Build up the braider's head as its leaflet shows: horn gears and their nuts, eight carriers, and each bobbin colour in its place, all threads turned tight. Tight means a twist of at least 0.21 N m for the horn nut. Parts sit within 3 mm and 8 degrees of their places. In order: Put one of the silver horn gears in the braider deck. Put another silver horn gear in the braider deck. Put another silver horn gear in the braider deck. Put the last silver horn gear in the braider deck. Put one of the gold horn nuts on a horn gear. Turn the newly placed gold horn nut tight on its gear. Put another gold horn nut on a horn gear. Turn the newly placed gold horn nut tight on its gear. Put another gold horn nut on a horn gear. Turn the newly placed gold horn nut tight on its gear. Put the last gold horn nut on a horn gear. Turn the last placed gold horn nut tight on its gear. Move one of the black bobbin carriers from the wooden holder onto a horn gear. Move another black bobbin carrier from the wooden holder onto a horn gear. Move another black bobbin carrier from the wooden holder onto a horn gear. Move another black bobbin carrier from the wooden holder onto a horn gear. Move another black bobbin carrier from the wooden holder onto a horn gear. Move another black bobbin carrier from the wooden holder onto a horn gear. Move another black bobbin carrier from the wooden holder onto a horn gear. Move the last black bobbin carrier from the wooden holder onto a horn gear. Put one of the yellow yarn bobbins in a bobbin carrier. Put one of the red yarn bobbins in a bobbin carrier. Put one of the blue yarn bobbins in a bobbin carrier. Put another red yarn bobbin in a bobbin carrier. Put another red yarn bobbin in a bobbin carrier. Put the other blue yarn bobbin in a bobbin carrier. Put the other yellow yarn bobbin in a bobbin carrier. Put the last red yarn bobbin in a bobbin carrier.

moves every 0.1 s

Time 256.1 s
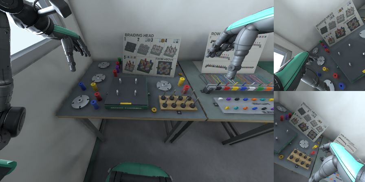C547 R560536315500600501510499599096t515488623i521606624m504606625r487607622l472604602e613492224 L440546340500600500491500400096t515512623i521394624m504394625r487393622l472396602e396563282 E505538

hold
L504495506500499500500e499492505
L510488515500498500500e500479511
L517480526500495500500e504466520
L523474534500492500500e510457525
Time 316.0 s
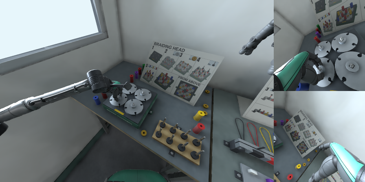C545 R581528312499600500529500596096t515488623i524605624m506606625r490540566l479539561e623511224 L471597340500600500487500401022t514471624i524434625m506434625r490457556l478458550e392558277 E501536

R513506503501502503500e504513496
R514507504501502504500e505516497
R513509504501501504500e504517499
R512510506501501504500e504519502
R509513508500500504500e504520505
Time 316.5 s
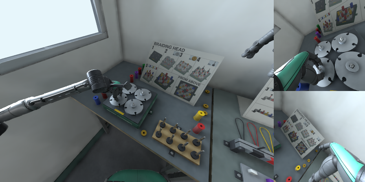C545 R588532314492600502532501595096t515488623i524605624m506606625r490540566l478539560e625519223 L471597340500600500487500401022t514471624i524434625m506434625r490457556l478458550e392558277 E501536

R506514510500498504500e504522508
R502515512500497503500e504522511
R498514513501496502500e503518514
R493514515500495501500
R489512516500494500500
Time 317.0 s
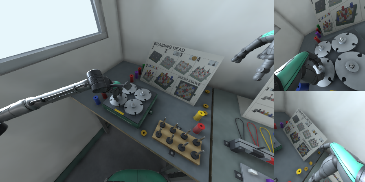C545 R588539320487599502526502596096t515488623i524605624m506606625r490540566l478539560e626529229 L471597340500600500487500401022t515471624i524434625m506434625r490457556l478458550e392558277 E501536

R487512516500494499500e499511522
R485510515500494498500e498504519 Le500497500
R485507514500494497500e498499519
R484505514501493495500e497499520
R485504513501494494500e497497518
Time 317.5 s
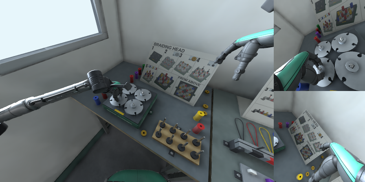C545 R582544328490599500517502599096t515488623i524605624m506606625r490540566l478539560e625533240 L471598340500600500487500401022t515471624i524434625m506434625r490457556l478458550e392557277 E501536

R488503510500495495500e497496515
R490502508500496495500e498494513
R492501506501497496500e498495508
R494500505501498497500e498496507
R497500503500498498500e499497504
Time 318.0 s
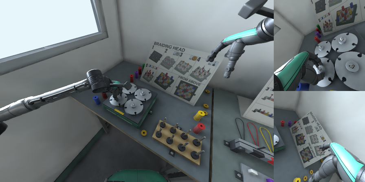C545 R577545332499600500510500600096t515488623i524605624m506606625r490540566l478539560e624530246 L471597339500600500487500401022t515471624i524434625m506434625r490457556l478458550e392557277 E501536

R499500501
hold
hold
hold
Rt500504501i500493501m500496500 L500500499t502483495i499509498m500509497
Rt500509501i500488501m500491500 Lt500496499i500502499m500502499
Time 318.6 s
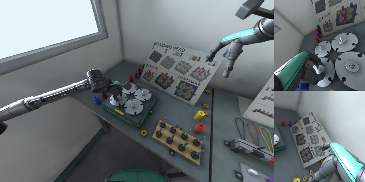C545 R577545333500600500508500600096t515488623i524604625m506606625r490540566l478539560e624529246 L471597339500600500487500401022t515471624i524434625m506434625r490457556l478458550e392557277 E501536

Rt500511501i500486501m500488500 Lt500501500i500499500m500499500
Rt500513500i500488500m500488500 Lt500501500i500499500m500499500
Rt500512500i500489500m500488500 Lt500502500i500498500m500498500
Rt500513500i500489500m500488500 Lt500502500i500498500m500498500
Rt500514500i500489500m500488500 Lt500508500i499494500m500494500r500501502l500501501
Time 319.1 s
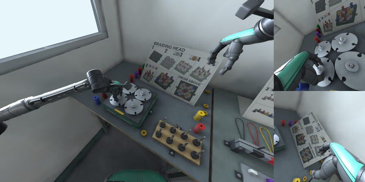C545 R577545333500600500508500600059t515509624i524582626m506585625r490540566l478539560e624529246 L471597339500600500487500401028t514474624i524431625m506430625r490457556l478458551e392557277 E501536

Rt500512500i500488500m500488500 L500500500t500508500i499493500m500494500r500503503l501502505
Rt500510500i500495500m500488500 Lt501508500i499493500m500497500r500502506l500502504
Rt500502500i500495500m500495500 Lt501502500i500494500r500501504l501502506
Rt500502500m501496500 Lt500499500
Rt500499500i500499500m501500500 Lr500500502l501501504
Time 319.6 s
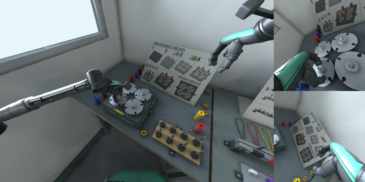C545 R577545333500600500508500600039t515519624i524572626m506573625r490540566l478539560e624529246 L471597339500600500487500401042t515481624i523422625m506426625r490460562l479461557e392557277 E501536

Rt500506499i500497499m500496499r500500499l501500499 Lr500500502
Rt500502500i500499500m500499500r501500500 Li500500501
Rt500504499i500497499m500498499r500500499 Li501498501r500500503
Rt500500501i500501500m500501500r500500501 Li500504500
Lt500496500i500502500m500501500
Lt501490498i500505499m500504499r500500498l500499498
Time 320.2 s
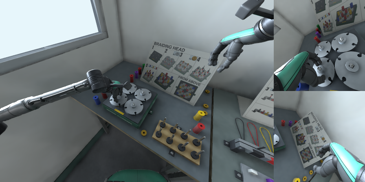C545 R577545333500600500508500600034t515522625i524570625m506571625r490540566l479539559e624529246 L471597339500600500487500401039t515479624i524424625m506426625r490460566l479461559e392557277 E501536

R503502500 L500497500t501486497i500506499m500507498r500500497l501500497
R512509501 L500485500t500503501i500503500m500499501r499500500l500500499
R523518502 L496473500t499508502r500500502l500500502
R534526504 L485466499500501500500t499510502l500500502
R540532504 L470469497500502500500t500504500
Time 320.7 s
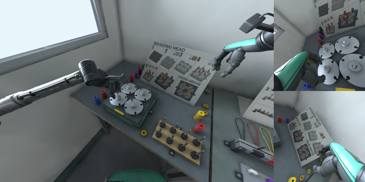C545 R587553334500600499508501600034t515522625i524571625m506572625r490540567l479539559e625531241 L468587339500600500487500401038t515480625i524427625m506427626r490460566l479461559e390554276 E501536

R538538504 L456474496500503500500l500500501
R531543503 L447481495500503500500e468476461
R523548502 L443486495500503500500
R518551502 L442489495500504500500
R513553501501501500500 L443490495499505500500
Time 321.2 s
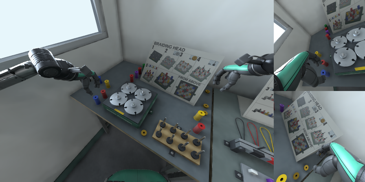C545 R600576335500600499508501600034t515522625i524571625m506572625r490540567l479539559e627533231 L441578337500600501480501402038t515480624i524427625m506427626r490460566l479461560e375543257 E501536

R509553501 L442491495499504500500
R506553500 L442491495500504500500
R503549500 L442492495500504500500
R502540500 L443494495500504500500
R500528500 L448498496500503500500
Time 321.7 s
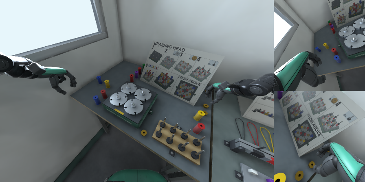C545 R603600336500600500509500600034t515522625i524571625m506572625r490540567l479539559e626535231 L412575334500600500473500404038t515480624i524427625m506427626r490460566l479461560e370532236 E501536

R500514500 L459505496
L474509497
L488507498
L496502500
hold
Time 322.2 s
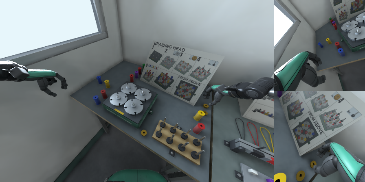C545 R602602336500600500509500600034t515522625i524571625m506572625r490540567l479539559e626536232 L403577333500600500472500404038t515480624i524427625m506427626r490460566l479461560e370529230 E501536

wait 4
R500499500
hold
hold
hold
R500487500
R500473500
